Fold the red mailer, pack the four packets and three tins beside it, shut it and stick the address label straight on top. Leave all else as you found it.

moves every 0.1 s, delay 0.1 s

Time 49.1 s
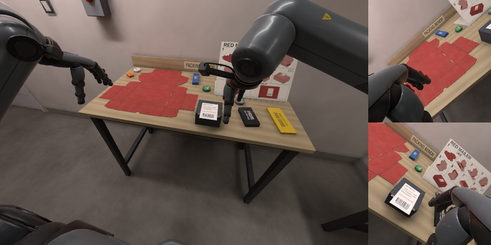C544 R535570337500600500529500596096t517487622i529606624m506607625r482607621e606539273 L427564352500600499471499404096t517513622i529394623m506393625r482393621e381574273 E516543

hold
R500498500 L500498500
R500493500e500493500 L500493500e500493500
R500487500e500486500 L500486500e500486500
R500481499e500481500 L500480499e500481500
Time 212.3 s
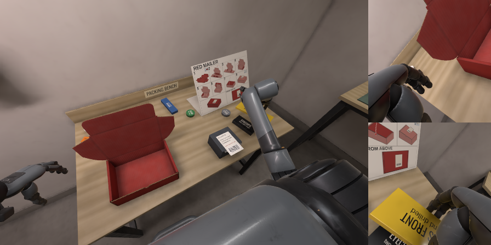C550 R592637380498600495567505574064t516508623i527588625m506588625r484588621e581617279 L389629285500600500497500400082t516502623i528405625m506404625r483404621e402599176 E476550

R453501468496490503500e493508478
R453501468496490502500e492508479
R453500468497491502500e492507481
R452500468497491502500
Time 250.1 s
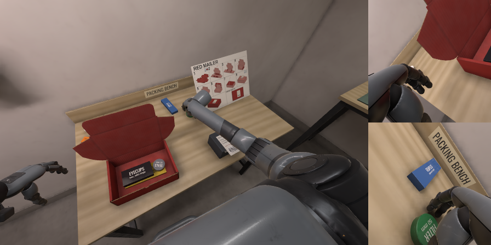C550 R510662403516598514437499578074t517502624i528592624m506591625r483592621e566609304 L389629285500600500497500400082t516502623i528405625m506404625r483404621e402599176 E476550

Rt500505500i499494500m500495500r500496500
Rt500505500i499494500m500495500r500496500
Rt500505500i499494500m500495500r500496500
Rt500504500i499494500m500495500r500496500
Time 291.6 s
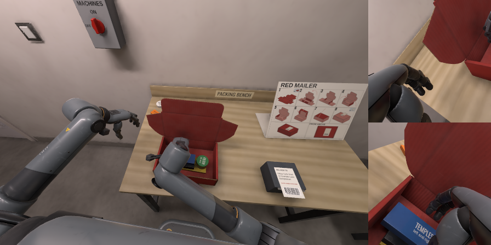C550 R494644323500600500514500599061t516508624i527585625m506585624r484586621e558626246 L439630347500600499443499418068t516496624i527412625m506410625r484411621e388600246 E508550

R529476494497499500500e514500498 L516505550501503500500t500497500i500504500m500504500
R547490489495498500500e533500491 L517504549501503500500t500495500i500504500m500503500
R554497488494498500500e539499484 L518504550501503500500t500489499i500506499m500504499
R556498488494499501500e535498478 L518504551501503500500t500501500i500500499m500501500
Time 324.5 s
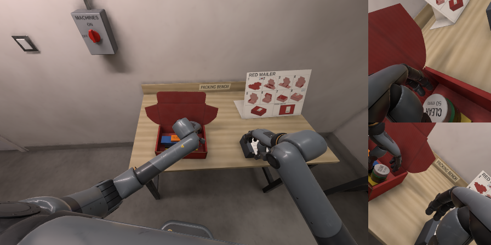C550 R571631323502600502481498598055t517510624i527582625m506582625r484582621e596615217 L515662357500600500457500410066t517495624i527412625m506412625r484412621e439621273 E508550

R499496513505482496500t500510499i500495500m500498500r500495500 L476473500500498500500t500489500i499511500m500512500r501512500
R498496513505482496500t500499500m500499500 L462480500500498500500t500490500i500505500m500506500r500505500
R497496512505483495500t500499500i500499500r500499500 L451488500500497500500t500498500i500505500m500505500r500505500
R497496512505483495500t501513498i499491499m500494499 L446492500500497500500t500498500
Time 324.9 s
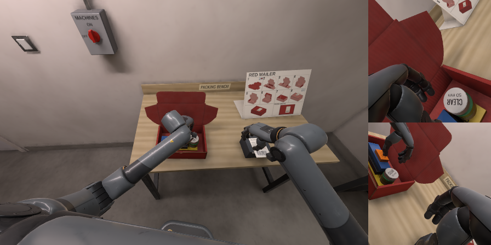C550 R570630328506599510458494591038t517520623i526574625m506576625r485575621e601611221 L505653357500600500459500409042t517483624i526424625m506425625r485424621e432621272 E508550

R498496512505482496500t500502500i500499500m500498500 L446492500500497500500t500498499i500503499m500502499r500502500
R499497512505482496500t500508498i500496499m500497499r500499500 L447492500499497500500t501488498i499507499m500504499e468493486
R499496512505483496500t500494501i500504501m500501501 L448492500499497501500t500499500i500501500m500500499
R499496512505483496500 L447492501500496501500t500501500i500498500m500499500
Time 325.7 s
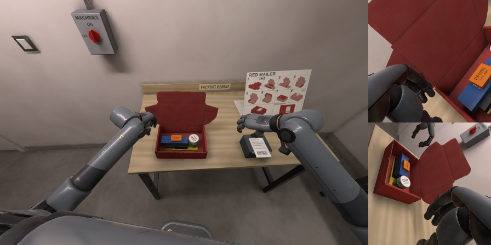C550 R569627340510595530415492552036t517521624i526573624m506573625r485573621e611603232 L455645357500600501468501405036t517480624i526427624m506427624r485427621e407615258 E508550

R499497512505483495500 L448492500500497500500
R499497512504482495500e501495518 L456492501501500501500
R499496512504482496500 L468493502502505502500
R499496513505482496500 L483494504503510504500
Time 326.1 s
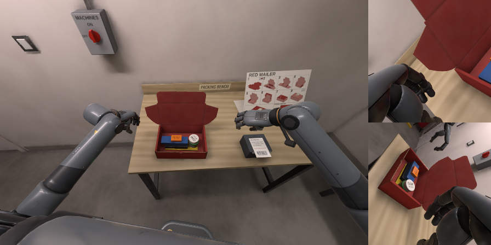C550 R569626345508592538405496531036t517521624i526573624m506573625r485573621e612600239 L437642357500600501470501404036t517480624i526427624m506427624r485427621e399610252 E508550

R499497513505482495500 L494494505504515505500
R499496513505483495500 L499494505505517505500
R499496512505483496500 L500494505505517504500
R499496512505482496500 L499494505505518504500
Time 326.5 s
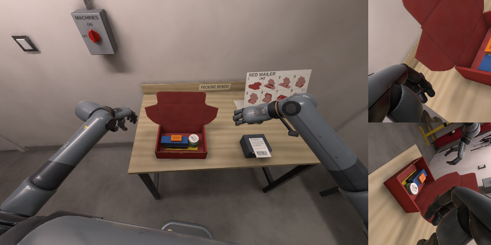C550 R568624351502588547400502501036t517521624i526573624m506573625r485573621e612597247 L432640360494599508449504414036t517480624i526427624m506427624r485427621e393605252 E508550

R499496512505482495500 L499493505506518504500
R499497513504483495500 L500494505506517504500
R500497513504483495500 L500494504505517504500
R500496512505482495500 L500494505505517505500
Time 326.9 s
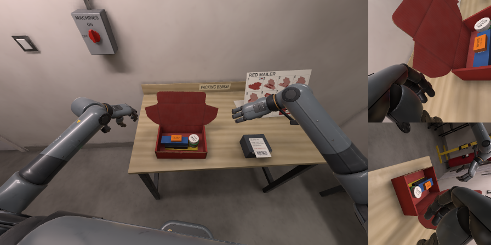C550 R567622356496585553403509478036t517521624i526573624m506573625r485573621e611594256 L432637362492598518430507429036t517480624i526427624m506427624r485427621e389600255 E508550

R500496512505482496500 L499494505505517505500
R499496513505483496500 L499494504505518504500
R499497513505483495500 L499494505505518504500
R499496513505483495500 L499495505505517504500
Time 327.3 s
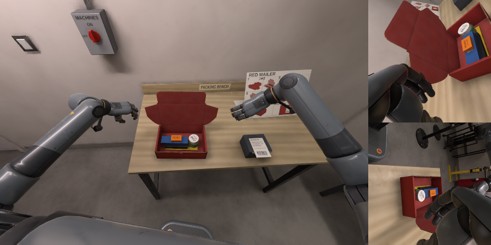C550 R567620363485581557415519451036t517521624i526573624m506573625r485573621e609591264 L431634365492595529412506454036t517480624i526427624m506427624r485427621e386595258 E508550

R499496513504483495500 L499494505505517504500
R500496513505482495500 L499494504505517505500
R500497513505482495500 L499494504505518505500
R499497513505483495500 L499494505505518504500
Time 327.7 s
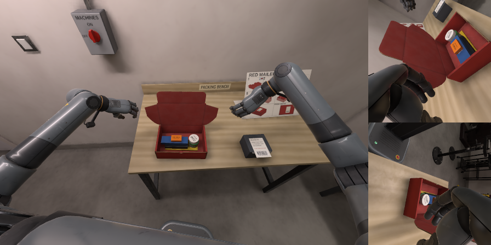C550 R566619368477579557430527434036t517521624i526573624m506573625r485573621e605586273 L431632367494592538403504475036t517480624i526427624m506427624r485427621e385591262 E508550

R499496513505483495500 L499494505505517504500
R500496513505483495500 L498495505504517505500
R499496513505483495500 L498494505504517505500
R499496513505483495500 L499494505505518504500
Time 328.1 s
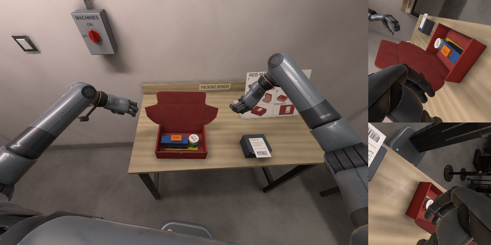C550 R566617374466576555455538420036t517521624i526573624m506573625r485573621e600581282 L431629370500589546400497505036t517480624i526427624m506427624r485427621e386589266 E508550

R497497513504483495500 L499494505505518504500
R490502510503486496500 L499494505505517505500
R481506507503491497500 L498494505505517505500
R471512502502496498500 L498494505505517504500
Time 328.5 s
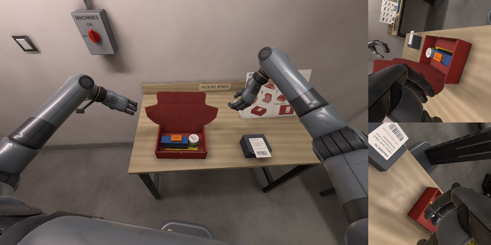C550 R563618379458575551476545414036t517521624i526573624m506573625r485573621e593576289 L431626372507585553405489531036t517480624i526427624m506427624r485427621e387587272 E508550

R466514499 L498494505505517504500
R476511498500500500500 L498494505505517505500
L499494505505517505500
L499494506505517505500
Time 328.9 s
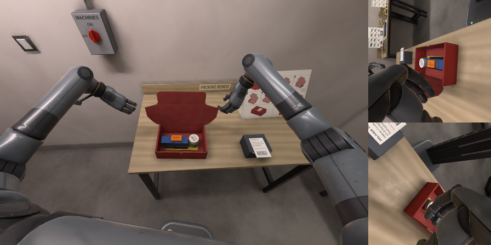C550 R552622379458575551479546414036t517521624i526573624m506573625r485573621e589579291 L430624375516581556418480553036t517480624i526427624m506427624r485427621e389585277 E508550

L499494506505517505500
L499493506505518505500
L499494506505518504500
L498494506505517504500
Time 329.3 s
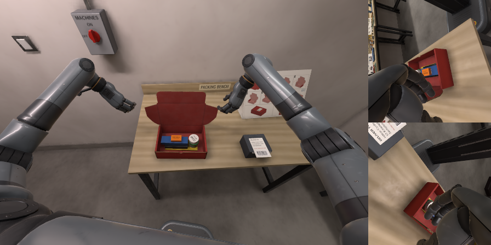C550 R552622379458575551479546414036t517521624i526573624m506573625r485573621e589579291 L430621377526578557436470571036t517480624i526427624m506427624r485427621e391583283 E508550

L498494505505517505500
L498493506505517505500
L499494506505517505500
L499494506505517505500
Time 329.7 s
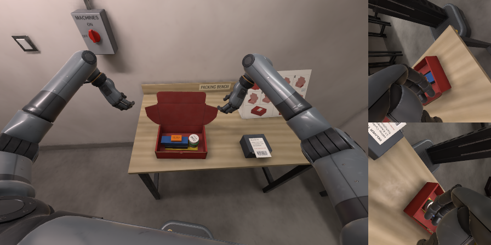C550 R552622379458575551479546414036t517521624i526573624m506573625r485573621e589579291 L430619380536576555459461582036t517480624i526427624m506427624r485427621e394580289 E508550

L501496505505516505500
L508500504504513504500
L518505501503509502500
L529511499502505501500
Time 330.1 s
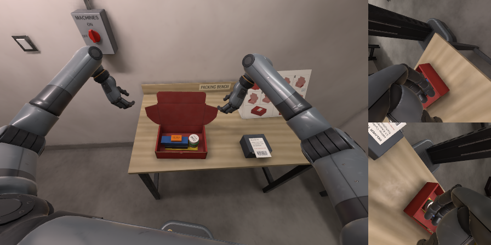C550 R552622379458575551479546414036t517521624i526573624m506573625r485573621e589579290 L432618382544574551480453586036t517480624i526427624m506427624r485427621e396578293 E508550

L534515497
L523510497
L509503498
L501500499
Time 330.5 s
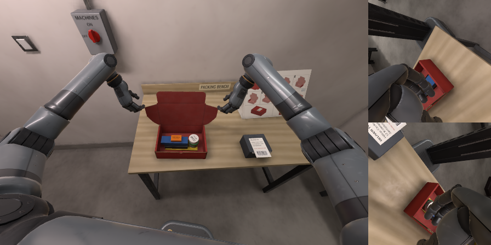C550 R552622379458575551479546414036t517521624i526573624m506573625r485573621e589579290 L443622381544574550483452586036t517480624i526427624m506427624r485427621e399582294 E508550

hold
hold
hold
R493507499499501501500 L508507499499499500500
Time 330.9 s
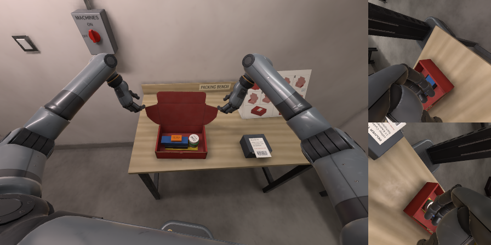C550 R552622379458575551479546414036t517521624i526573624m506573625r485573621e589579291 L443623381545574550483452586036t517480624i526427624m506427624r485427621e399582294 E508550

R486514498498502501500 L515514497498499500500
R482518498497502501500 L518517497497499499500
R482517499497502501500 L517517497497498499500
R483517498498502500500 L517516497
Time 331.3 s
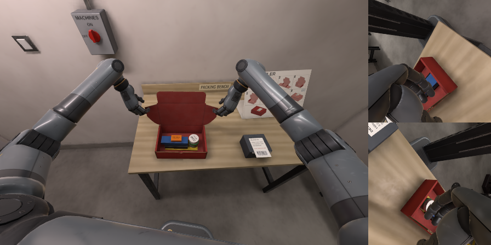C550 R547627379458576550476544413036t517521624i526573624m506573625r485573621e586581291 L448627380545575549481454587036t517480624i526427624m506427624r485427621e401585295 E508550

R484515498498502500500 L517515496498499499500
R490509498 L511509497
hold
hold
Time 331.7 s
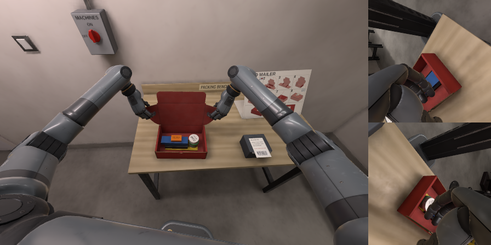C550 R540633378459577548474541413036t517521624i526573624m506573625r485573621e583583292 L455633378544576548479457588036t517480624i526427624m506427624r485427621e404588295 E508550

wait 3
L500500500
hold
hold
Rt500505500i500496500m500494499r500495500 Lt500494500i500503501m500504501r500505500
hold
Rt500505500m500494500r500495500 Lt500494500i500504500m500505500r500505500
Rt500504500i500496500m500495500r500495500 Lt500495500i499506500m500506500r500505500
